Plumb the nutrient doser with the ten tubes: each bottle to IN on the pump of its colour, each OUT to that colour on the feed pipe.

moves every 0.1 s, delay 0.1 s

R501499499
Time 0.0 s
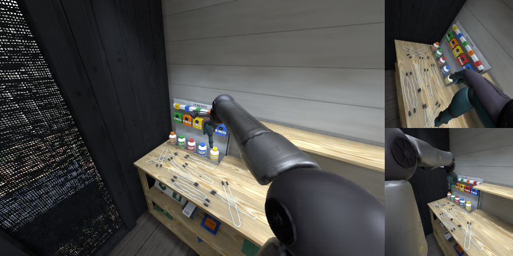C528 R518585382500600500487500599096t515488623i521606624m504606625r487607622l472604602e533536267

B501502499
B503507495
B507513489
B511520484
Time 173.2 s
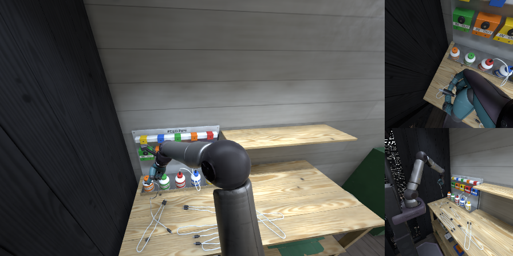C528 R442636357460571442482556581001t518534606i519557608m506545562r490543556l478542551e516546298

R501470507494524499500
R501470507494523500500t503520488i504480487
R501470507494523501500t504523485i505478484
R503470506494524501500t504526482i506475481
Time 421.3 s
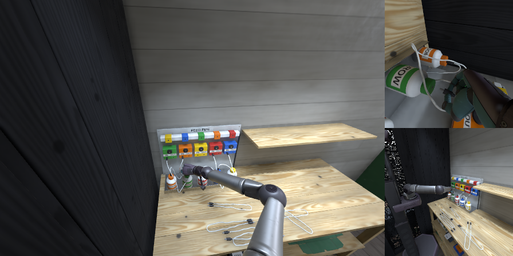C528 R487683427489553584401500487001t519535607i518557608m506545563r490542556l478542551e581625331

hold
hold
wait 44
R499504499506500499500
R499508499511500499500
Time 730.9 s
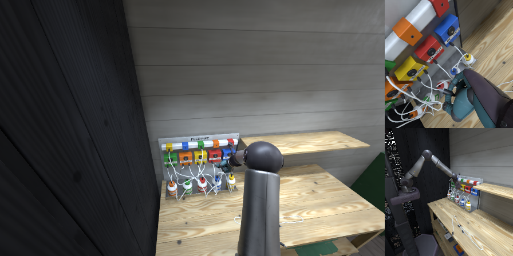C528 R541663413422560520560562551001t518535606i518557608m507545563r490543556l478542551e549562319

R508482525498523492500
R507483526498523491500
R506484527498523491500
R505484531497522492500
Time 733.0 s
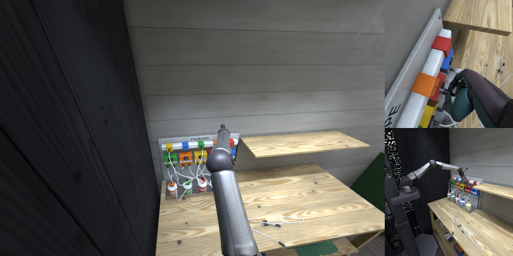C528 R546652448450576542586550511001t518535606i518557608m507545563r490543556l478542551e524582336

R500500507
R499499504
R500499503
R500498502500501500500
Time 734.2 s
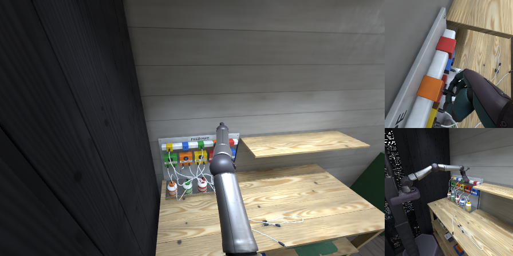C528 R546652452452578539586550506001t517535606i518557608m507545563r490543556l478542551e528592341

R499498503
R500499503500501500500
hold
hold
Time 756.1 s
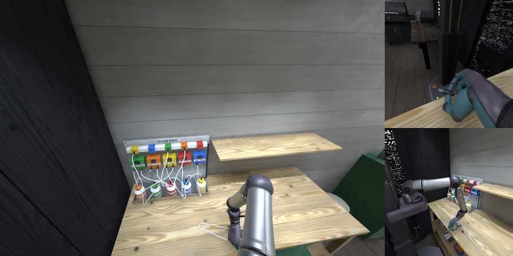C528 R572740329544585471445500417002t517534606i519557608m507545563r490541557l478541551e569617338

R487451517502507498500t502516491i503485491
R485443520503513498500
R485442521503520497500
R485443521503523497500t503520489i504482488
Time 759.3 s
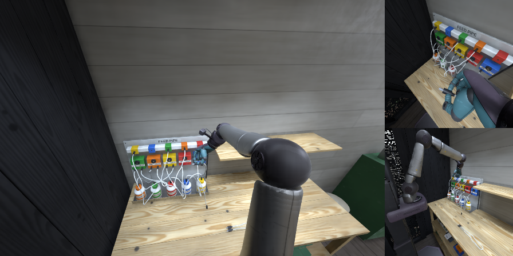C528 R501622374469579447453536581001t518535606i518557608m507545561r490544555l478542550e541544296

R442502485497524499500
R442501485496524499500
R442501485496524500500
R442501485496525500500
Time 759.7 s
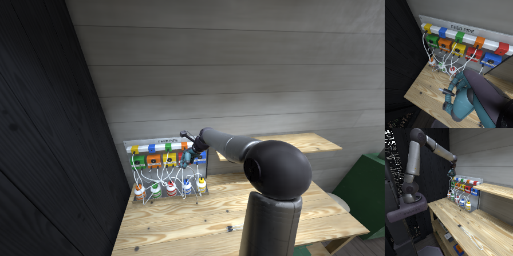C528 R481623369457578454478540589001t518535606i518557608m507546562r490544555l478542550e534540289

R442502487496525500500
R441502491497525500500
R451503504496524501500
R468505522496524501500
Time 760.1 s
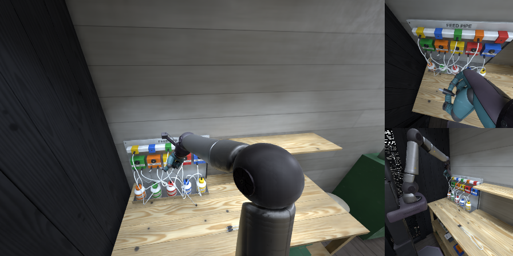C528 R458624366445576466507545589001t518535606i518557608m507546562r490544555l478542550e525540286

R493506538496525501500
R516506545496525501500
R533507545497525502500
R541508543497524502500
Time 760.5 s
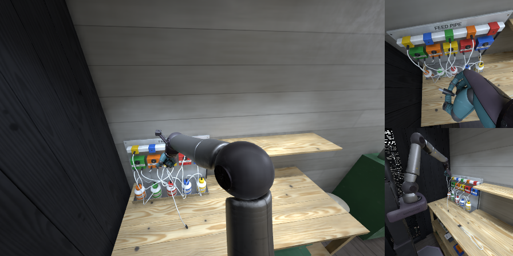C528 R454625377437574478528549583001t518535606i518557608m507546562r490544555l478542550e521542291

R544512540497524502500
R544516539497524502500
R537516531497520502500
R524510518498513501500
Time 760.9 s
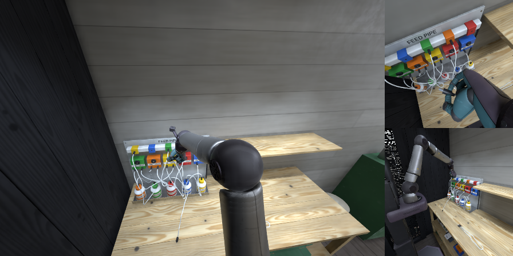C528 R467629392431572493548553570001t518535606i518557608m507546562r490544555l478542550e520545296

hold
hold
hold
hold
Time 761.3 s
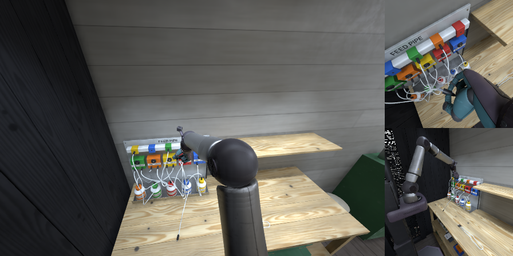C528 R473632397430571500555554563001t518535606i518557608m507546562r490544555l478542550e519546299

hold
hold
hold
R502499499
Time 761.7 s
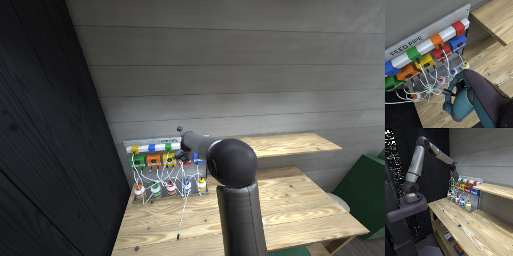C528 R473632397430571500555554563001t518535606i518557608m507546562r490544555l478542550e519546299

hold
hold
R516509508500508501500
R529520518499516502500
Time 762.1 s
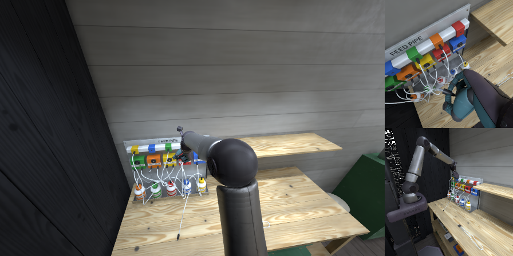C528 R473632397430572500555554563001t518535606i518557608m507546562r490544555l478542550e519546299

R539532524498522503500
R540538524497524504500
R536543521498524504500
R532548518498524504500
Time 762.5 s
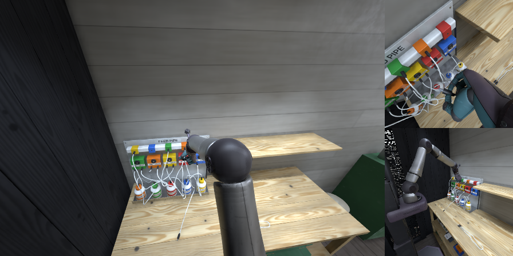C528 R483641404429570513566557549001t518535606i518557608m507546562r490544555l478542550e518549304

R525552515498524503500
R518556513499524503500
R510558510499524503500
R504560509499523504500t502519489i504481487r500499501
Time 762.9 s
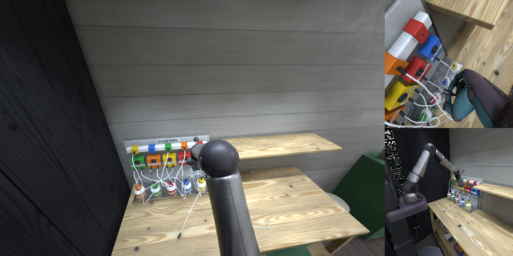C528 R492658411433567531574561528001t518535606i518557608m507546562r490544555l478542550e514556312

R500561512500518503500t503520487i505480485
R497562518500511502500t503522486i505478484
R495556530t503523485i505477482
R494548542500502500500t503526482i506475479
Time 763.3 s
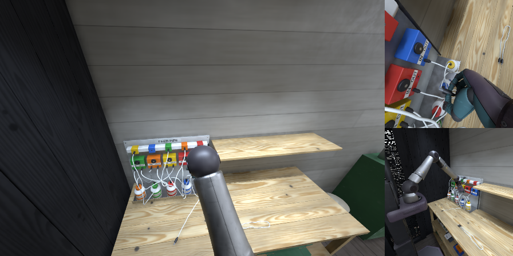C528 R493678416438565545576564511001t518535606i518557608m507546562r490543556l478542551e506568322

R494534554t504528479i507473476
R494521557t505530476i508471473
R495509542
R497502522
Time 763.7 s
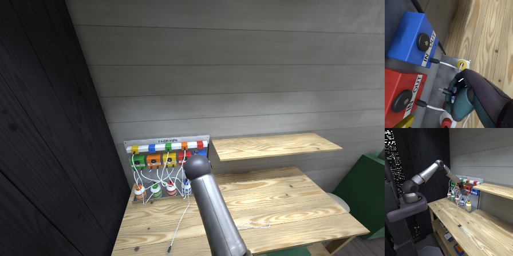C528 R490692432439565545576564510001t518536606i518557608m507546562r490543556l478542551e503587333

Rt504529478
Rt503525482i507472477r499501499
Rt502522485i506474480m500500498r499501498l500501499
Rt502518489i505477484m500501498l500501498
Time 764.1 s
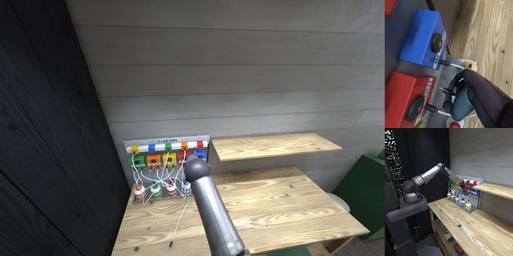C528 R489693438439565545576564510000t518537606i518558608m507546562r490543556l478542551e503593336

Rt501514492i504481488r500501498
Rt501513493i504482489m500500501r500500499l500499500
R501499499i503484490r500500501
R500500503499498500500t501513493i503485490m500499502l501499501
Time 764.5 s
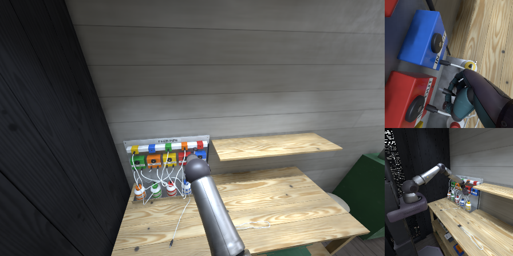C528 R489693438439565546576564510001t518535606i519557608m507546560r490544554l477543549e503593336

R500500507498496500500t501512494i503486492l501500501
R500501510497494500500t501511494i502487492
R499500510496494500500
R499500509497495500500t501511495
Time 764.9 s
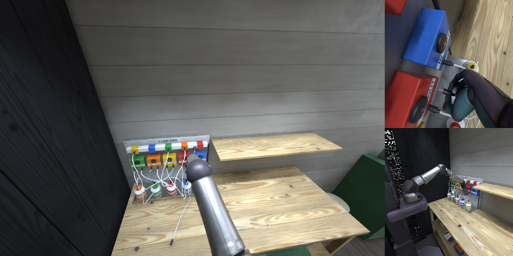C528 R489693440438566542576564511001t517535606i519557608m507545562r490544555l478542550e505595337

R500499507i501488493
R500499505t502511495
R500499504i501489493
R501498503500501500500
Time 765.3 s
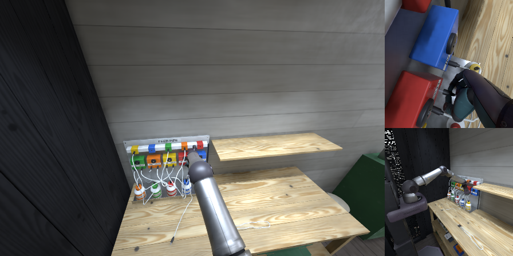C528 R488694443436567537576564513002t516534607i518557608m507545562r490544555l478542550e507599339

R501497503t504513494i503487492
R501496504499501500500t504515492i501485490
R501496503499502500500t505517490i502483489
R502496503499502500500t506519489i504482488
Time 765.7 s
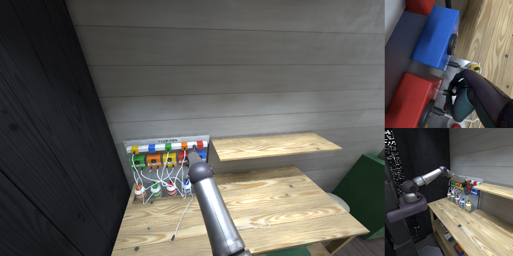C528 R488693444437568538576564512002t515534606i519557608m507545562r490544555l478542550e507601340

R502495504499503500500t506521487i504480486
R501495505498503500500t507522486i505480485
R500496505498503500500
R500497506498503500500
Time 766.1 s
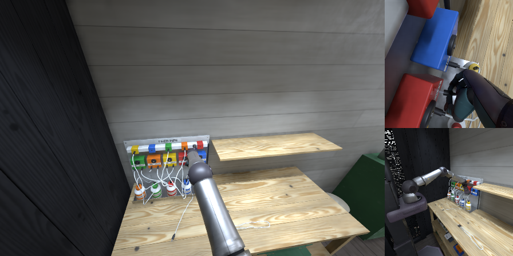C528 R488693444438569538576564508001t514535606i519557608m507545562r490544555l478542550e507602340

R500497507
hold
hold
Rt508521487i505480486
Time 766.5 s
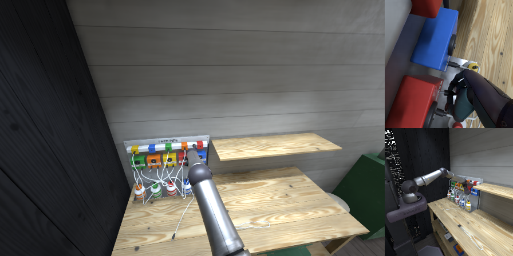C528 R488693445439570538577564505001t513535606i519557608m507545562r490544555l478542550e506604341

hold
hold
hold
hold
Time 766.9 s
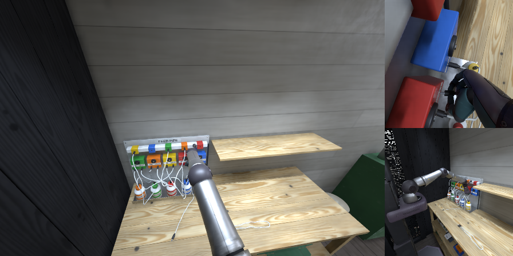C528 R488693445439570538577564505000t511536605i519557607m507545562r490544555l478542550e506604341

hold
hold
hold
hold
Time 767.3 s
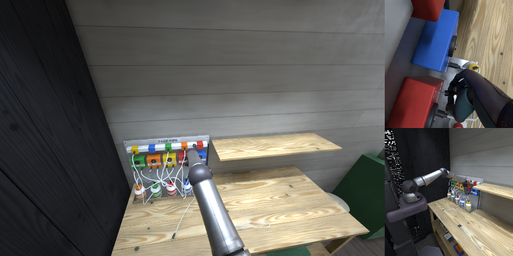C528 R488693445439570538577564505000t511536605i519557607m507545562r490544555l478542550e506604341

hold
hold
hold
hold
R500497498503496501500
